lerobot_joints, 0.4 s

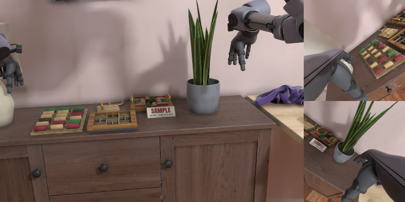R joints -37 28 137 9 -61 24, 300 -328 249, 0 1 -100, 100 0 0, 96, tips 15 -12 123, 26 105 124, 5 106 125, -16 106 122, -40 102 103. L joints -48 68 108 12 -21 57, 331 498 205, 0 0 -100, -100 0 0, 96, tips 15 12 123, 26 -105 124, 5 -106 125, -11 -40 66, -27 -37 60. Torso joints 662. Base. Camera -913 96 499, 95 -8 -29, -9 -100 -3
{"right_j1.pos": -37.3, "right_j2.pos": 28.5, "right_j3.pos": 137.2, "right_j4.pos": 9.1, "right_j5.pos": -60.9, "right_j6.pos": 23.6, "right_grip.pos": 100, "right_thumb_x.pos": 15.0, "right_thumb_y.pos": -12.0, "right_thumb_z.pos": 123.1, "right_index_x.pos": 25.9, "right_index_y.pos": 105.4, "right_index_z.pos": 124.4, "right_middle_x.pos": 5.0, "right_middle_y.pos": 106.3, "right_middle_z.pos": 125.3, "right_ring_x.pos": -16.1, "right_ring_y.pos": 106.2, "right_ring_z.pos": 121.7, "right_little_x.pos": -39.7, "right_little_y.pos": 102.0, "right_little_z.pos": 103.2, "left_j1.pos": -48.4, "left_j2.pos": 68.2, "left_j3.pos": 108.4, "left_j4.pos": 12.3, "left_j5.pos": -20.6, "left_j6.pos": 56.6, "left_grip.pos": 100, "left_thumb_x.pos": 15.0, "left_thumb_y.pos": 12.3, "left_thumb_z.pos": 123.0, "left_index_x.pos": 25.9, "left_index_y.pos": -105.4, "left_index_z.pos": 124.4, "left_middle_x.pos": 5.0, "left_middle_y.pos": -106.2, "left_middle_z.pos": 125.3, "left_ring_x.pos": -11.3, "left_ring_y.pos": -39.8, "left_ring_z.pos": 66.3, "left_little_x.pos": -27.0, "left_little_y.pos": -37.4, "left_little_z.pos": 60.0, "t1.pos": 662.4, "forward.pos": 0.0, "left.pos": 0.0, "turn_left.pos": 0.0}

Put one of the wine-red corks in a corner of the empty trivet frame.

{"right_j1.pos": -37.2, "right_j2.pos": 29.0, "right_j3.pos": 137.1, "right_j4.pos": 9.2, "right_j5.pos": -60.8, "right_j6.pos": 24.0, "right_grip.pos": 100, "right_thumb_x.pos": 15.0, "right_thumb_y.pos": -12.0, "right_thumb_z.pos": 123.1, "right_index_x.pos": 25.9, "right_index_y.pos": 105.4, "right_index_z.pos": 124.4, "right_middle_x.pos": 5.0, "right_middle_y.pos": 106.3, "right_middle_z.pos": 125.3, "right_ring_x.pos": -16.1, "right_ring_y.pos": 106.2, "right_ring_z.pos": 121.8, "right_little_x.pos": -39.7, "right_little_y.pos": 102.0, "right_little_z.pos": 103.2, "left_j1.pos": -47.6, "left_j2.pos": 67.5, "left_j3.pos": 108.7, "left_j4.pos": 13.7, "left_j5.pos": -21.3, "left_j6.pos": 54.6, "left_grip.pos": 100, "left_thumb_x.pos": 15.0, "left_thumb_y.pos": 12.0, "left_thumb_z.pos": 123.1, "left_index_x.pos": 25.9, "left_index_y.pos": -105.4, "left_index_z.pos": 124.4, "left_middle_x.pos": 5.0, "left_middle_y.pos": -106.2, "left_middle_z.pos": 125.3, "left_ring_x.pos": -11.2, "left_ring_y.pos": -39.8, "left_ring_z.pos": 66.2, "left_little_x.pos": -26.7, "left_little_y.pos": -37.5, "left_little_z.pos": 59.9, "t1.pos": 662.4, "forward.pos": 20.2, "left.pos": -29.8, "turn_left.pos": 1.6}
